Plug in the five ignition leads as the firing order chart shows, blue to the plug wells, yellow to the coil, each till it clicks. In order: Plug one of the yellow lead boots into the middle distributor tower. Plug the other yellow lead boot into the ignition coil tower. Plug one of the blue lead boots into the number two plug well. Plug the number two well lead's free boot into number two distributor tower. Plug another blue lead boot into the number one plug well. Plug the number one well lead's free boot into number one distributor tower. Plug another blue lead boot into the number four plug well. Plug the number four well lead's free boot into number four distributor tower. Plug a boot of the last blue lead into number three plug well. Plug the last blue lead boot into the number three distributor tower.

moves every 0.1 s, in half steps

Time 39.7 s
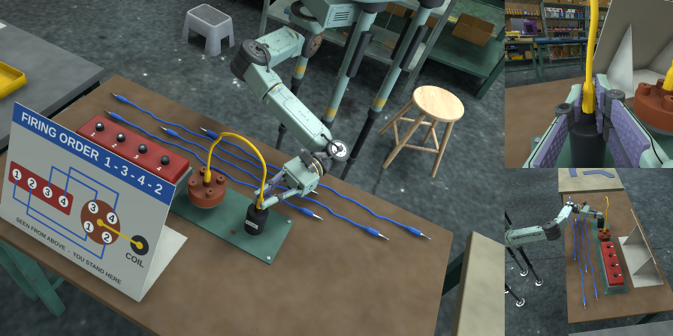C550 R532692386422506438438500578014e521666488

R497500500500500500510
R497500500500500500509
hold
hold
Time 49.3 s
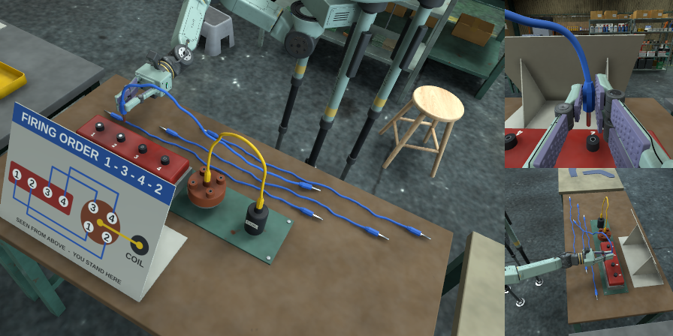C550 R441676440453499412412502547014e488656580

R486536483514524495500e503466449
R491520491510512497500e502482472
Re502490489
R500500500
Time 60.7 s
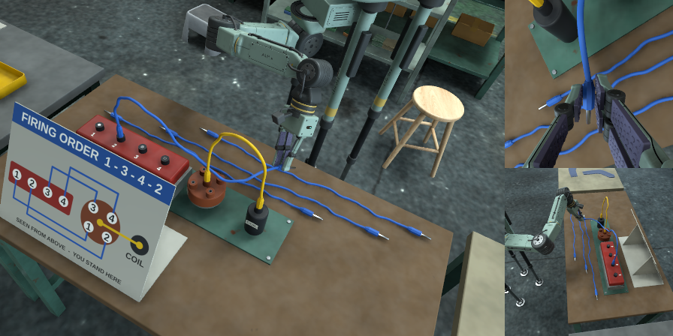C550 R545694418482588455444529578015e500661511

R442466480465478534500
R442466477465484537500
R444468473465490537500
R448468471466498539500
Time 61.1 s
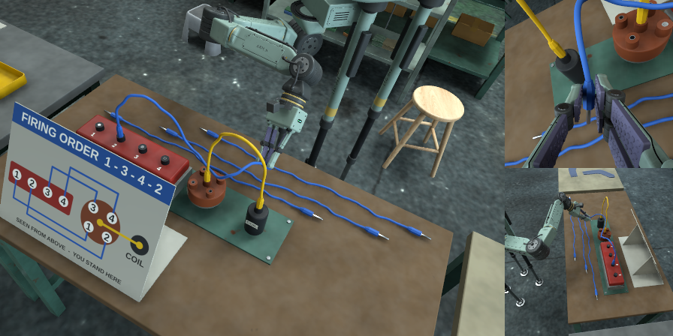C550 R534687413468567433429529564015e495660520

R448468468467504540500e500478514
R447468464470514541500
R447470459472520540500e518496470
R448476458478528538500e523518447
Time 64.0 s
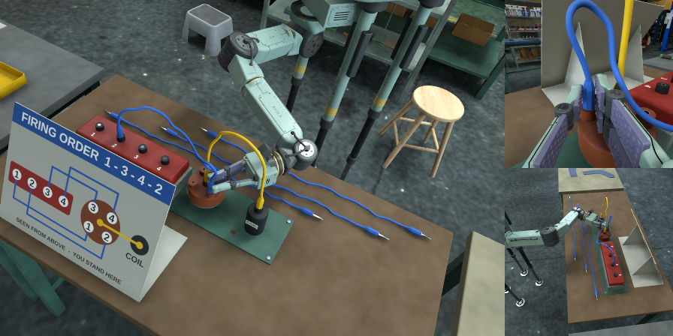C550 R503692395410505456456499590015e512666496

R497514500
R497504500
R497502500
hold
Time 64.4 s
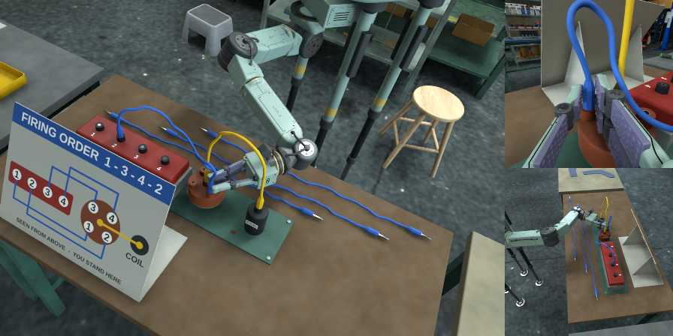C550 R503692395410507457456499590015e512666496

R497502500
hold
R497502500502500499510
R497502500502500499508
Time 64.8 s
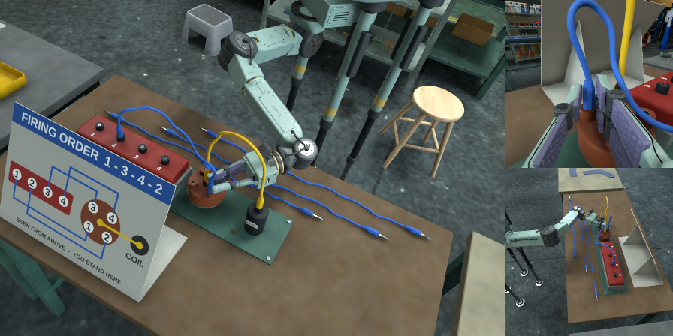C550 R503692395410507457456499590016e512666496

hold
hold
R504498502
R520492508498492497500
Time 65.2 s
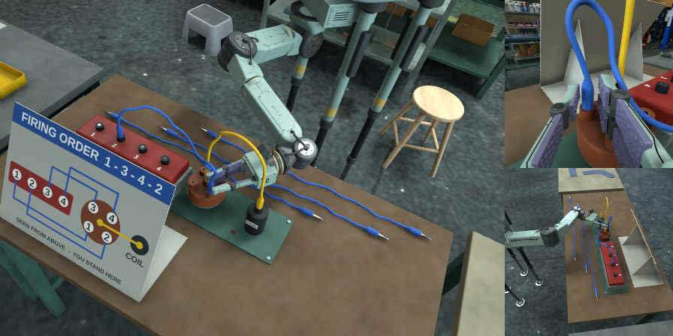C550 R503692395410508456456499590023e511666496

R539486517495480496509
R550478526491466494500
R551474535487456492500
R541474544485450493500e438466596
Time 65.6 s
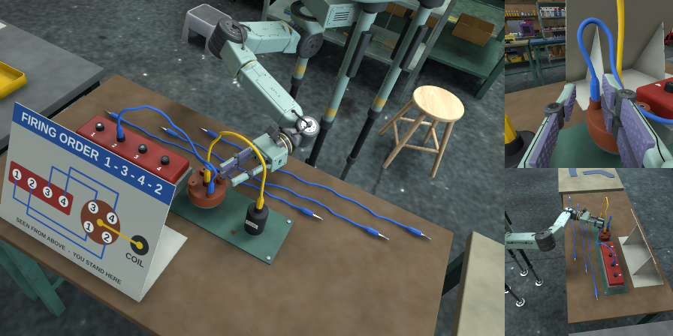C550 R513688401425508434435507576032e504661506

R527480552487450495500e434476611
R513488560488448496500e423510633
R500492566489448498500e424532652
R484496575490446500500
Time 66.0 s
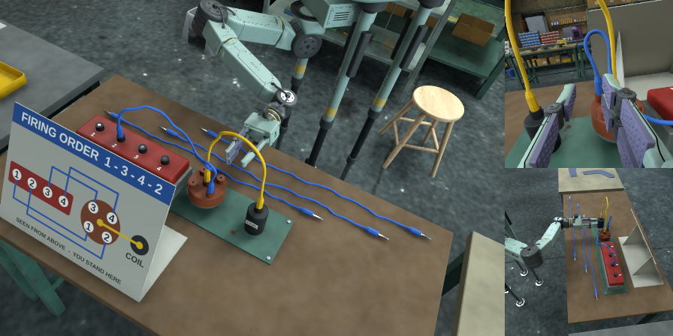C550 R515685414453503412413514547032e489662531

R471498580493446500500
R455504586500446503500
R445508585505446507500
R434512583510448510500
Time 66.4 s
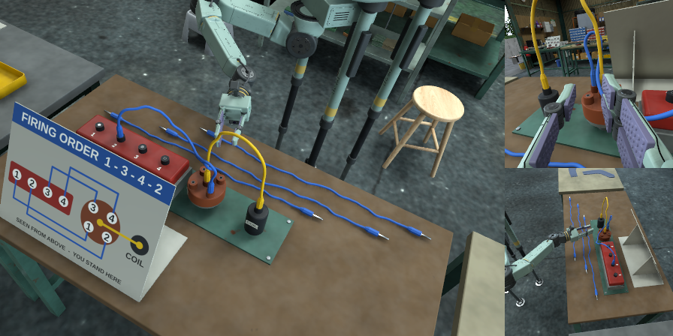C550 R506686431489503401401512512032e483666571

R423514582514452512500
R417516576519456516500
R410518571521460519500
R409520565521462522500
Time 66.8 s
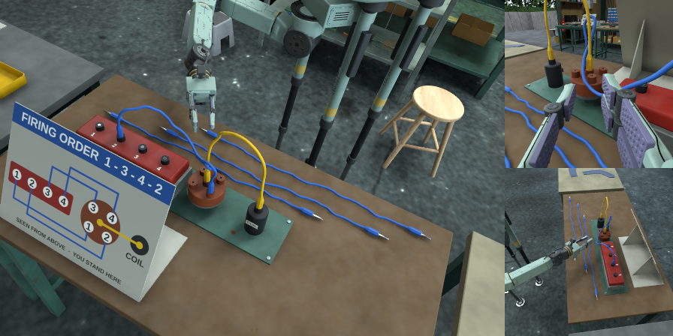C550 R489689446517516403402500483032e488673594

R405522560520464525500
R403524557522464528500
R402524552522466531500
R403526549525468531500
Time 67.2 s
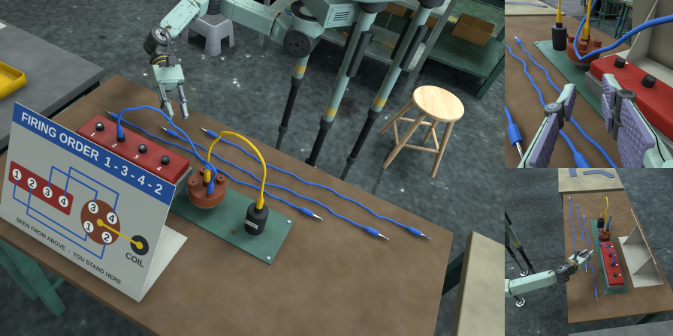C550 R470694458535535413410485458032e487675594

R400528546529470534500
R402528542531472534500
R407528539533476536500
R408526536535478536500
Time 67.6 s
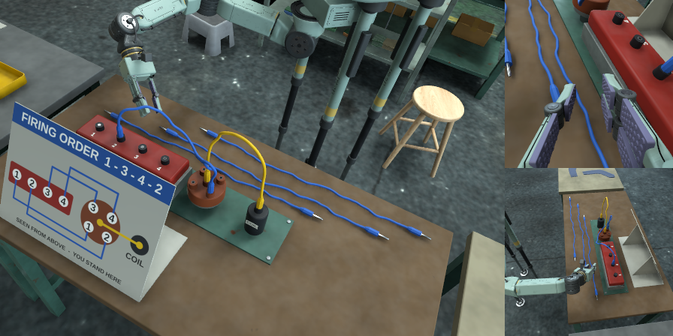C550 R450700466538561431425477438032e484669580

R415524533538482537500
R422524528540484535500
R431522527541486534500
R440518523541488534500
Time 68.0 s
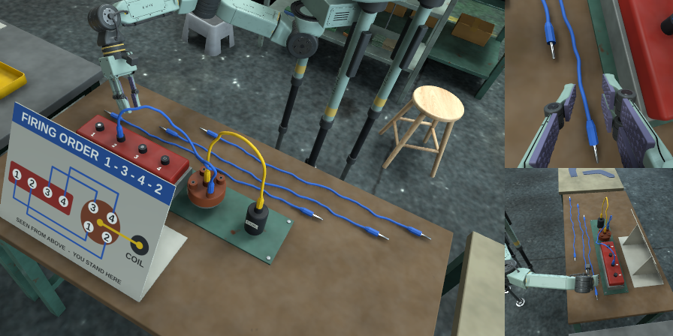C550 R435704473528585455439480424032e484662563

R449516519544490535500
R459512514544490535500
R466508511543492533500
R474504508541492530500
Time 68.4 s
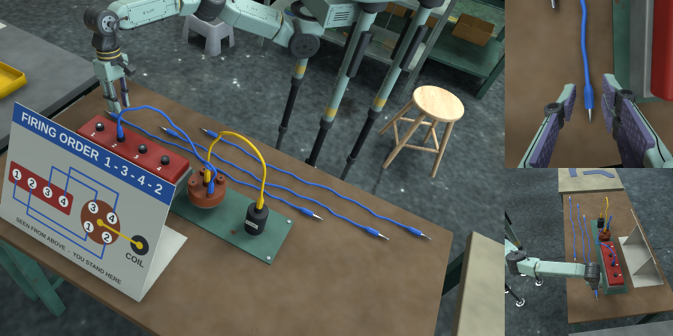C550 R427707476508598484448491415032e487656549

R482502506536494526500
R490502503528496522500
R494500502522496517500
hold
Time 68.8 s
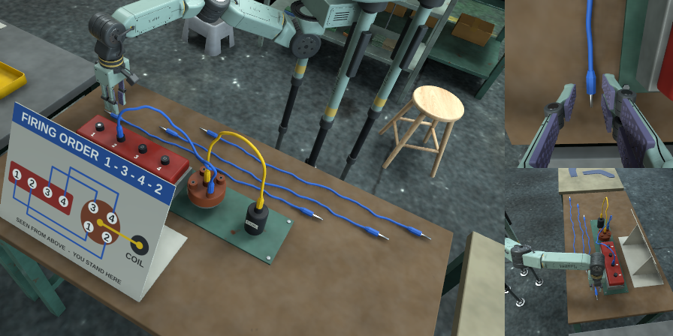C550 R425707477495600503451500413032e489653541

R499500498505498504500
R498500501501500502500
hold
R500502500
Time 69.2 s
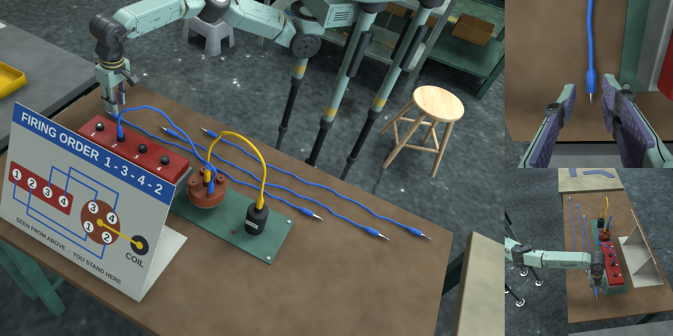C550 R425707477494600503452500413032e490652540

R498516497e500502497
R494532495501498502500e499508496
R494540495e497514500
R498540497e497512507
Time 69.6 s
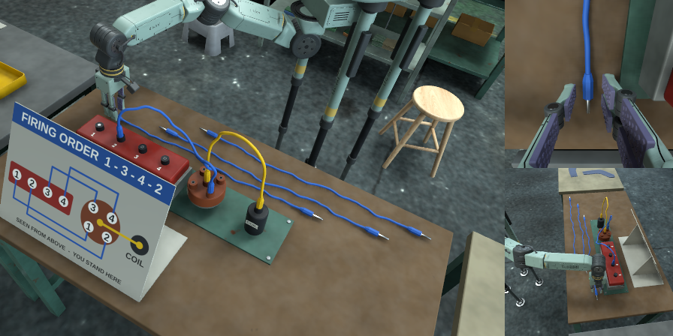C550 R424713475494600504452500412032e489654539

R500534500
R500526500
R500516500
R500508500
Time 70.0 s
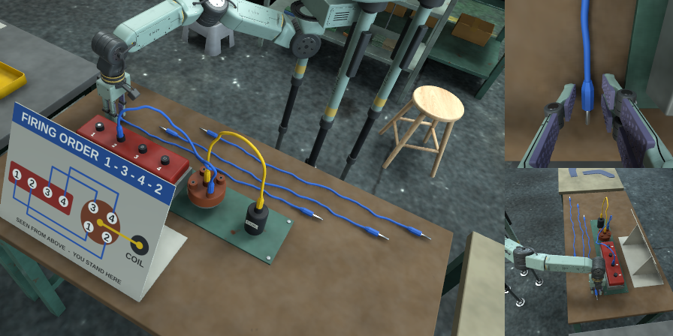C550 R424718476494600504452500412032e488656540

hold
R500502500
R500502500498500501468
hold
hold
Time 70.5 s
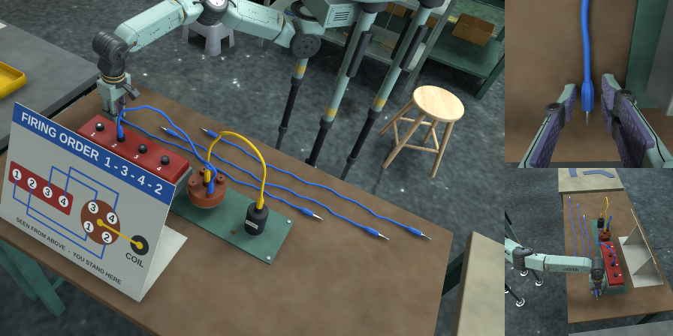C550 R424718476493600503452499412031e488656541

R500500500
hold
R500500500
hold
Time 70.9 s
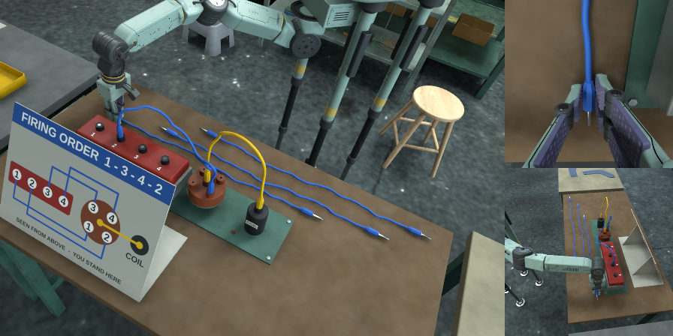C550 R424719476493600503452499412015e488656541

hold
hold
hold
R500482500493502493500
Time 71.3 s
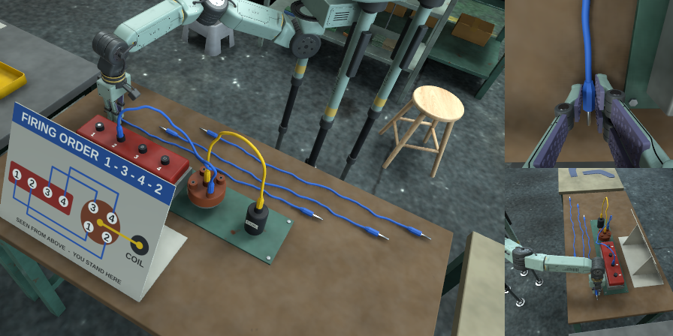C550 R424719476493600503452499412015e488656541

R502464499482502486500
R502452499471504479500
R503452498463506475500
R505454497456510472500
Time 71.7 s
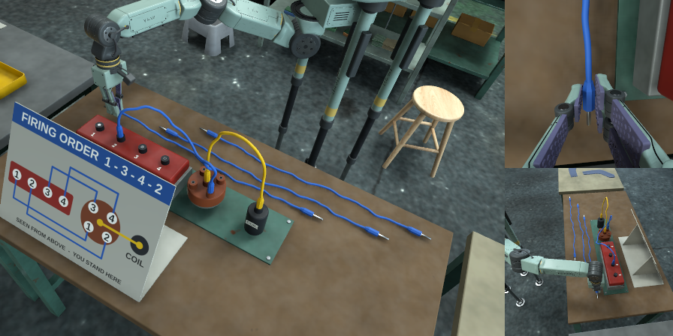C550 R424710475506599485449490414015e487657545

R508456497454512474500
R508458497454512476500
R509458496454514476500
R512458496455516475500
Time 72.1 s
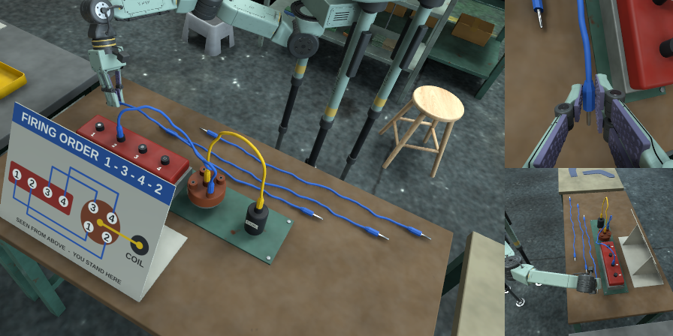C550 R426701474520586454439474425015e484660558

R511458495457518477500
R511456495455520478500
R511454492457522477500e505526580
R513454491458524476500
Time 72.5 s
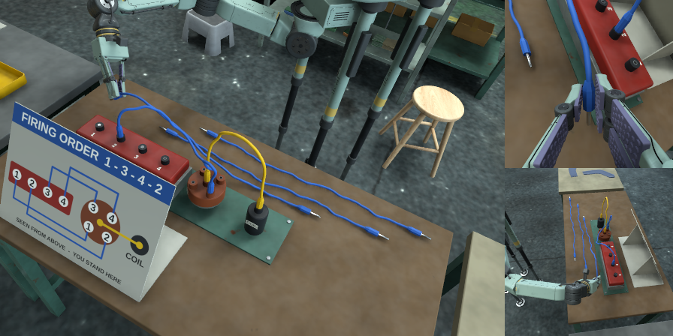C550 R428692473523565427424465445015e484665574

R511454487459524477500
R511458487459526477500
R510458486461528476500
R509458481465532475500
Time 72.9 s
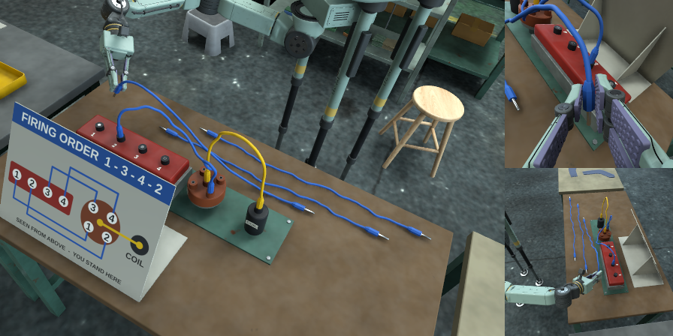C550 R431683470516538409411467470015e486672588

R507460478468534476500
R504464475471536476500
R501468470474540474500
R496474459480542475500
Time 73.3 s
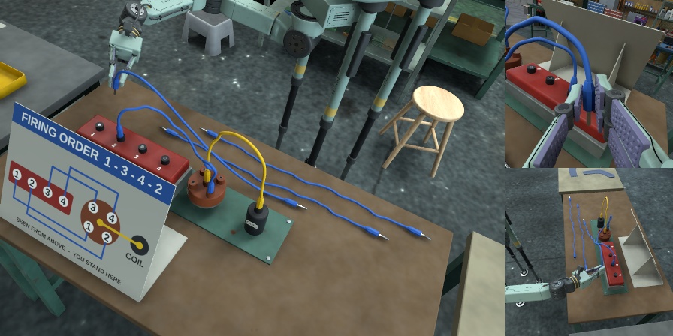C550 R431675465496517402402481501015e489675596

R490482451482542478500
R481498442484546482500
R476512441485548486500
R473524445489546491500
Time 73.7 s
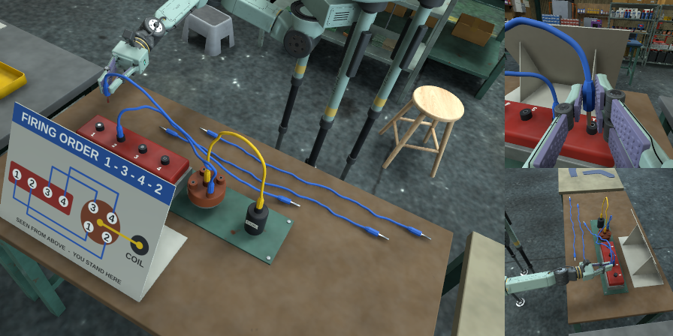C550 R428674454467508406406496533015e489665592

R474534457491542494500e494448436
R479534471496534498500e492470444
R486530483499526498500e496480459
R491516491500514500500e499484474
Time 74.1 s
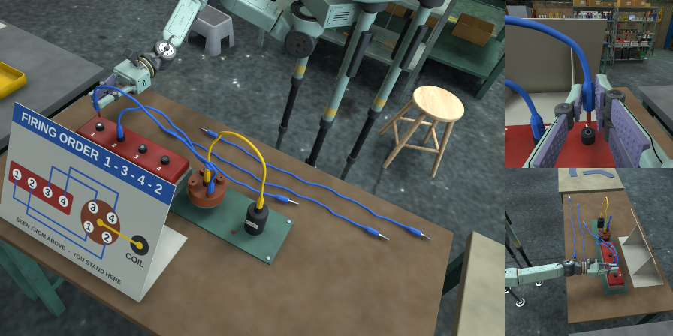C550 R424680447445505417417501556015e487658581

R498506497
hold
hold
hold
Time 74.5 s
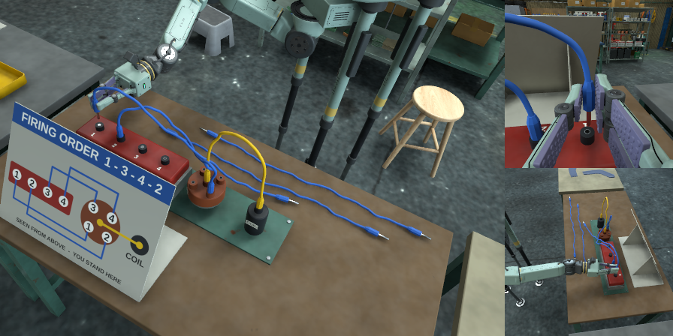C550 R423681447443505418418500557015e488657580

hold
R500500497
hold
hold
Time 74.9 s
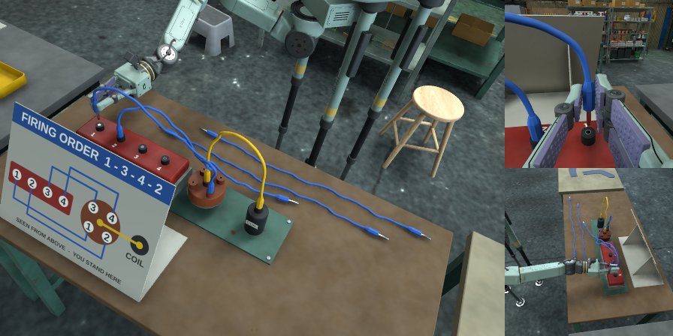C550 R423681446443505418418500557015e487657579

R500500500
hold
hold
hold
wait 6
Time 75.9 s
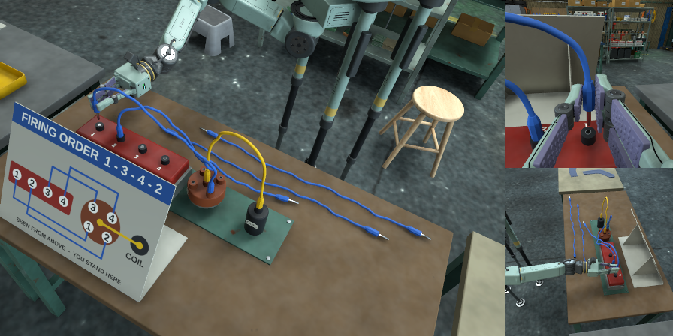C550 R423681446443505418418500557015e487657579

hold
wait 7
R498510497502500499500
R495518493503500498500
R497522492
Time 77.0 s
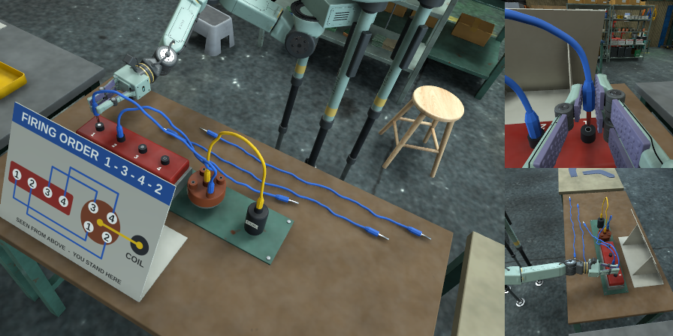C550 R423684445443507418418500557015e487657578

R498518497502500499500
R500520500
R500522500
R502528499
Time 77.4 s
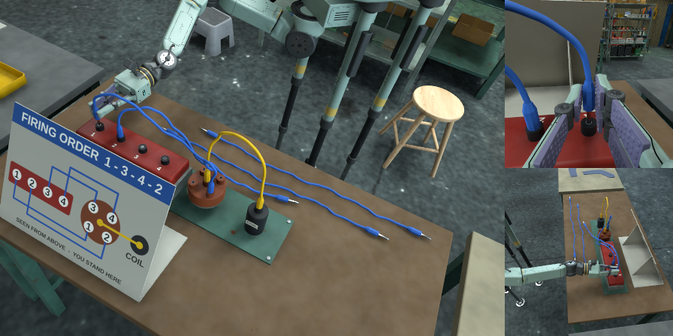C550 R423687445443507418418500557015e486659578

R499534498
R499534498
R499534498
R499536498502500499500
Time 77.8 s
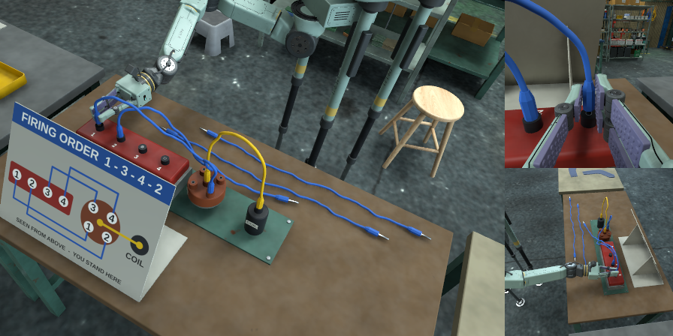C550 R423691445443506418418500557015e485664578

R499538498
R499528498
hold
R499512498
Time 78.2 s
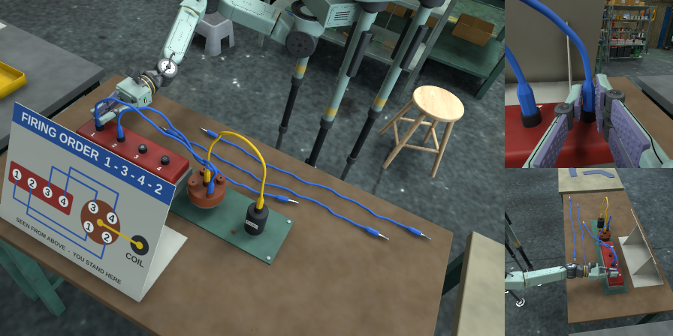C550 R423693445443506418418499557015e485666578

R499502498
R499498498
hold
hold
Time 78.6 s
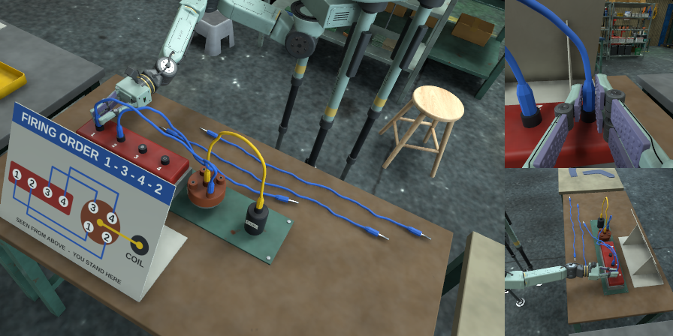C550 R423693445443507418418500557015e485664578

hold
R499498498500500500510
R499498498500500500508
hold
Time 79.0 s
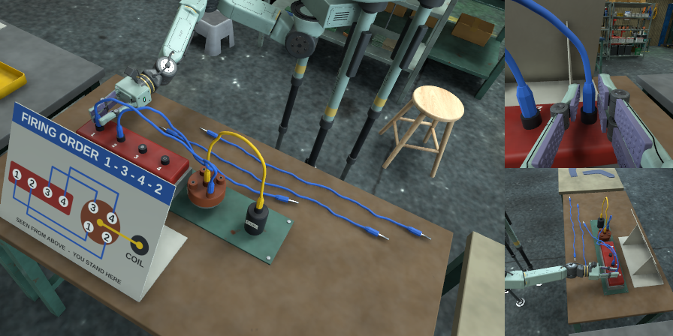C550 R423692445443507418418500557023e485664578

hold
R501500504
R511494519496504498500
R524486534491510494509
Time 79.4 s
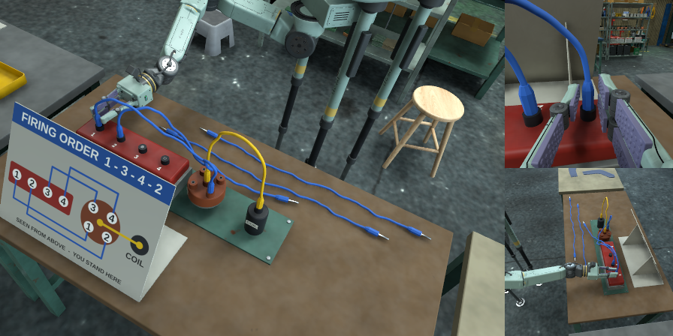C550 R424692448442507419419502559023e485664580

R553482543484518487500
R578486541477524477500
R597498527476524473500
R605506509479522471500e500488490
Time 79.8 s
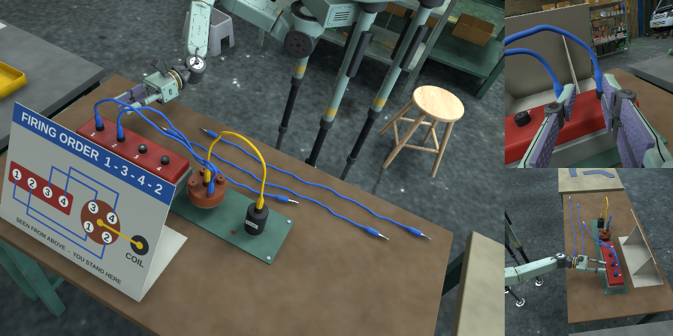C550 R441690455431505428431523569032e488661586

R607512495484518467500
R608514490489516466500
R606514486492514464500
R607512481493512463500
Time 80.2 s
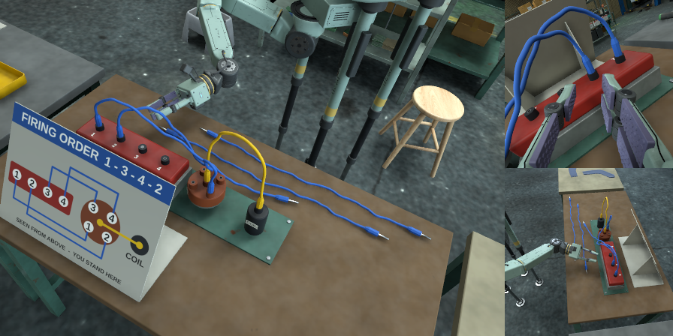C550 R463692453426518435447544573032e487659579

R609512474498510462500
R607514471502510462500e494486426
R605512468505508462500e499482420
R605512462508506463500
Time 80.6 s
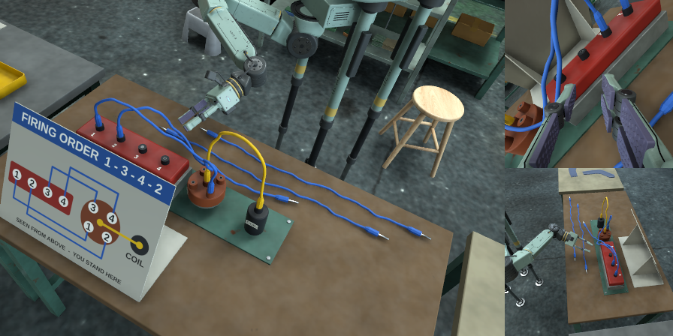C550 R485694447429538440465554576032e486656565

R602510454511504460500
R601510448514504461500
R598510445515504462500
R596512445518504463500
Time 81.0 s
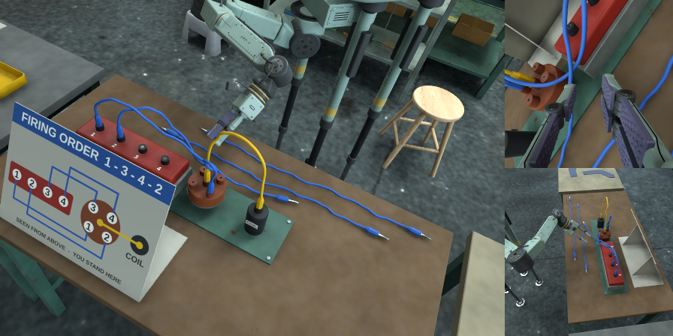C550 R505697437441561447482554583032e487656545

R593512441519504462500e526502398
R590512441519506462500
R589510439521506463500
R588514438522506462500
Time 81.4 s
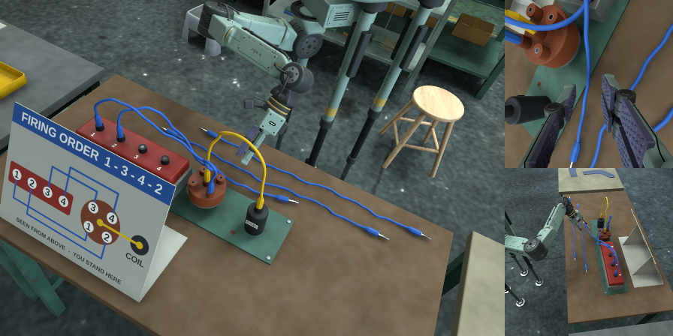C550 R524699425459582461499543590032e494658523

R587516436524506461500
R585516437524508458500e556522406
R579518442524510458500e559522414
R566518451526510460500
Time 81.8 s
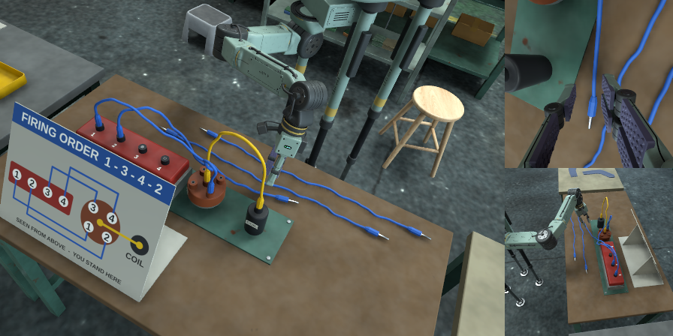C550 R542703412483597480515523596032e506662503

R551518464525508463500
R536516475523508467500
R521514485519506475500
R511510492514506482500
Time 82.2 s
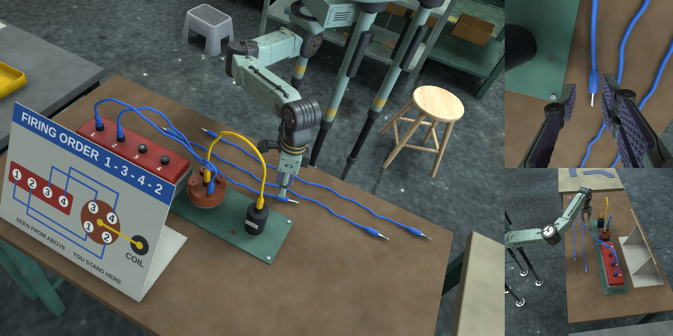C550 R548706407504600496523502597032e515668492

R505506497506502491500
hold
R500500500500500500500
hold
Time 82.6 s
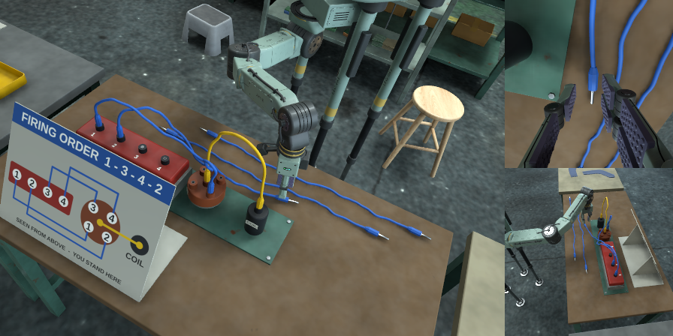C550 R549706407507600498524500597032e517669491

hold
R498510504500504500500
R499518508500506500500
R500524510500506500500
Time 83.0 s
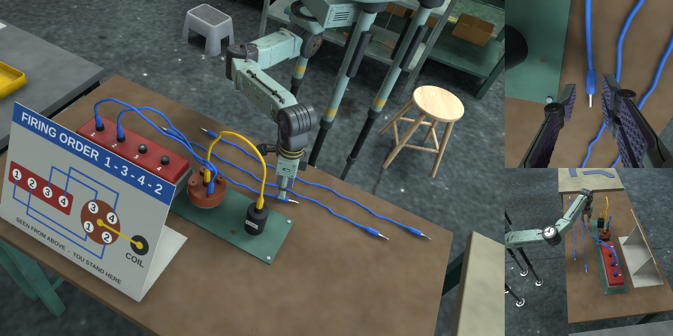C550 R549709408507600498526500596032e515670491

R501524509498506501500
R502532506e487510509
R500536503
R500534500
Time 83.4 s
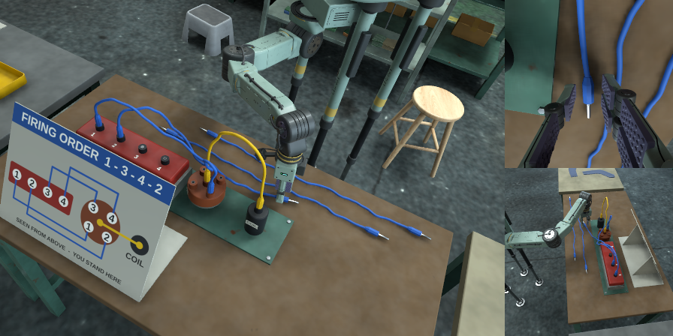C550 R549715409506600497529501596032e513673493

R500526500
R500516500
R500508500
hold
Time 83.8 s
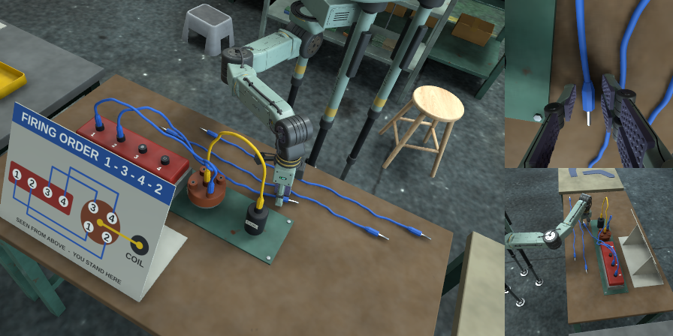C550 R549718409506600497528501596032e512675493

R500502500
R500500500500500500468
hold
hold
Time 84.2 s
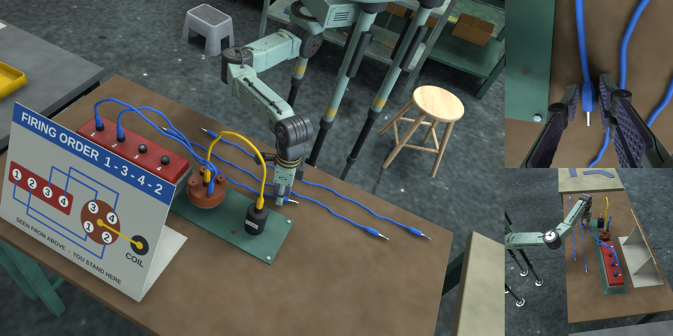C550 R549718409506600497528501596021e512675493

hold
hold
hold
hold
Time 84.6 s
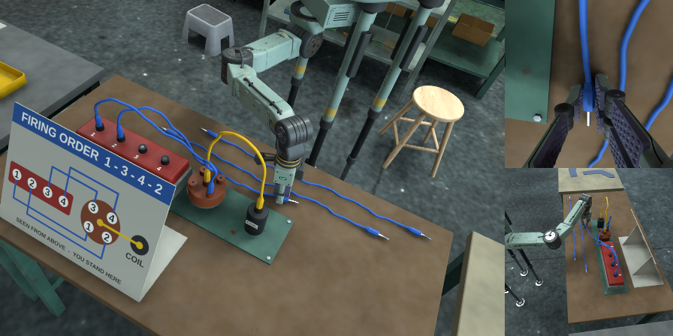C550 R549718409506600497528501596015e512675493

hold
hold
hold
R499484498492498506500
